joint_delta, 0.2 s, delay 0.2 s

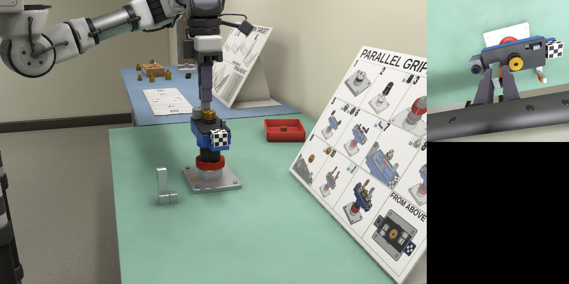R joints -10 104 77 109 72 97 90, 548 -329 175, 0 0 -100, -20 -98 0, 14. Torso joints 567. Base. Camera 178 -1156 367, 40 86 -31, 90 -43 -2

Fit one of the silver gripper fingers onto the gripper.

R500491513506511491499486 B500500500
